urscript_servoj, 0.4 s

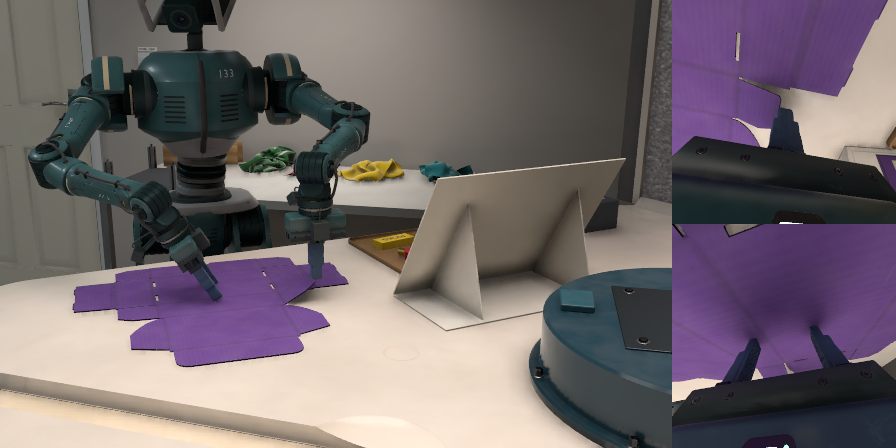R joints 66 23 -77 66 93 -64 -54, 555 -38 18, 1 51 -86, -100 2 0, 70. L joints 79 18 -87 51 82 -83 35, 604 160 45, 0 1 -100, -3 100 1, 0. Torso joints 433. Base. Camera 2005 -180 542, -93 25 -27, 26 96 -1
servoj([1.1558, 0.3933, -1.3454, 1.1506, 1.6264, -1.1215, -0.9397]) # right
rq_move(92) # right
servoj([1.3810, 0.3093, -1.5266, 0.8853, 1.4336, -1.4537, 0.6148]) # left
rq_move(255) # left
set_torso([0.433])
set_base([0.000, 0.000, 0.0000])

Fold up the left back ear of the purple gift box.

servoj([1.1452, 0.3813, -1.3509, 1.1293, 1.6227, -1.1127, -0.9515]) # right
rq_move(93) # right
servoj([1.4200, 0.2493, -1.5296, 0.8584, 1.4657, -1.4786, 0.6388]) # left
